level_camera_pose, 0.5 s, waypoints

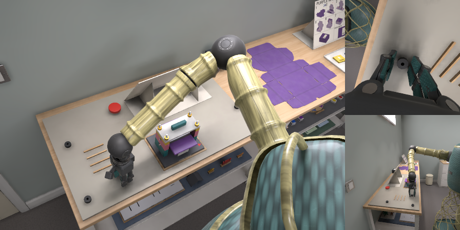R -99 1062 519, 0 100 0, -66 0 75, 40. Base. Camera 1097, 8 78 62, 100 -10 0
R475765380500600500434500575040 B500500500

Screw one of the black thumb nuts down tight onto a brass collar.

R475766380500600500434500575014
